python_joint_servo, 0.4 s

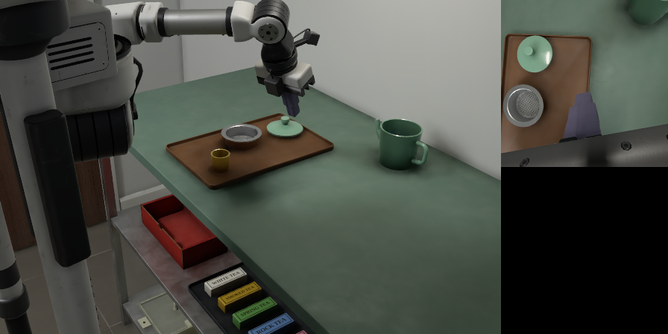R joints -70 93 83 121 104 82 -61, 732 81 139, 39 6 -92, 16 -99 0, 0. Torso joints 631. Base. Camera -69 -677 628, 58 65 -50, 75 -66 1
arm.servo_j([-1.226, 1.630, 1.457, 2.116, 1.811, 1.438, -1.065])
arm.gripper.move(0.000)
torso.move(0.631)
base.move(0.000, 0.000, 0.000)

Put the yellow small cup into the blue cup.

arm.servo_j([-1.433, 1.624, 1.448, 2.192, 1.622, 1.543, -1.083])
